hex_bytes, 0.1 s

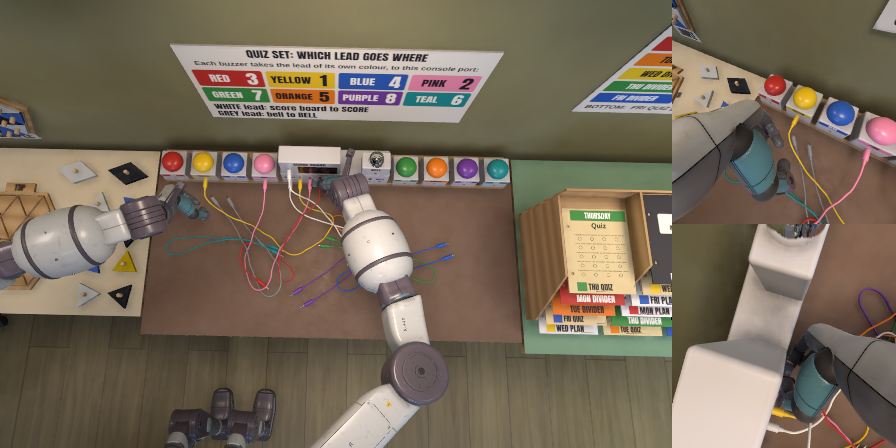R -44 1182 381, -73 59 33, 61 79 -5, 0, tips 22 45 133, 27 69 136, 9 56 79. L -370 1112 290, 51 86 -3, 66 -41 -63, 11, tips 24 -36 133, 26 -80 136, 8 -55 92. Base. Camera 1236, 1 98 22, 100 -1 0

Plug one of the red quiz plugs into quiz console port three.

7E680B7F47FC804805FF9800800800800800800800800800800800800800800800E88800800800800800800800800800800800800
